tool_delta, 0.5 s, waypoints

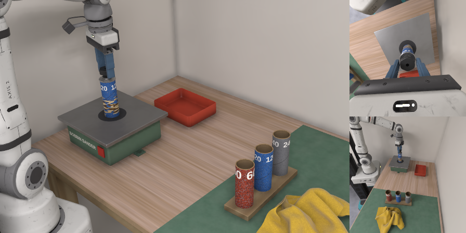R -223 541 1230, 0 100 0, -54 0 84, 46. Camera 773, -3 50 87, 100 6 0

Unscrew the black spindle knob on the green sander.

R500500500500500622500
